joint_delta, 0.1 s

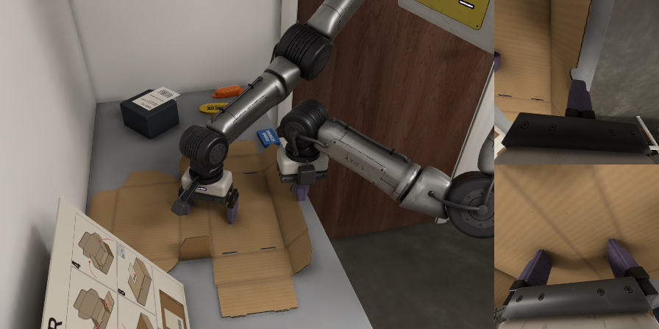R joints 47 -13 -34 32 16 -79 -25, 601 14 15, 0 0 -100, 81 -59 0, 94. L joints 25 17 -50 102 31 -105 -48, 414 74 63, -1 1 -100, -98 20 1, 0. Torso joints 546. Base. Camera 744 688 686, -25 -74 -62, -94 34 -1

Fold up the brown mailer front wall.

R487503495510495502505500 L526489517453503514470501 T498 B500500500
